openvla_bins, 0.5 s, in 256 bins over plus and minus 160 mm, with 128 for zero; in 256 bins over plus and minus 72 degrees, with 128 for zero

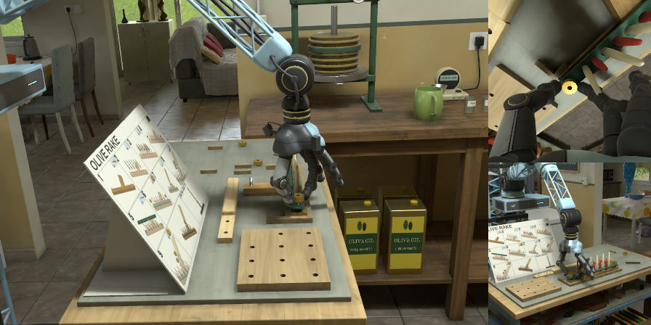R 126 72 1216, 5 94 34, 76 -26 59, 27, tips 0 -26 175, 30 108 169, 0 24 178, -30 110 169. Base. Camera 565, -5 -94 -34

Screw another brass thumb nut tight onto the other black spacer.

128 128 128 130 168 143 12 128 134 126 128 117 137 128 118 125 128 117 137 128 128 128
